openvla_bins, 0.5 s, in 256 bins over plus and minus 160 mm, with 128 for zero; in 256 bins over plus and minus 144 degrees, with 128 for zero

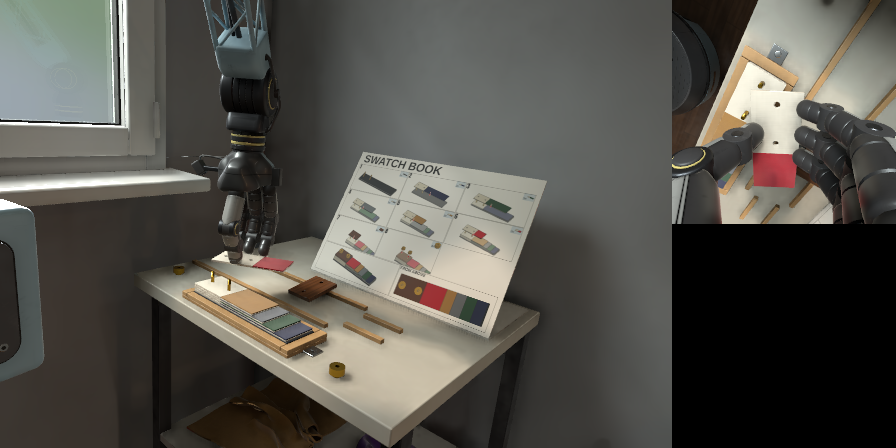R -171 40 866, -9 97 24, 23 -21 95, 32, tips 0 -34 176, 30 21 179, 0 22 178, -30 22 178. Camera 1158, 9 -97 -24

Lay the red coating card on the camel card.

114 139 108 126 148 133 29 128 128 128 128 128 128 128 128 128 128 128 128
